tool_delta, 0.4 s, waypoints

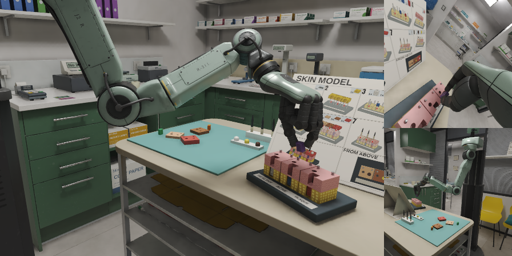R 253 205 637, 7 98 -17, 68 -18 -71, 5, tips 21 39 149, 21 72 150, 8 54 76, -13 51 67. Base. Camera 347, 0 27 96, 100 -1 0

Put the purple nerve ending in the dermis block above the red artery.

R480542534497501508495t502510497i501491497m500499501r500499500 B500500500
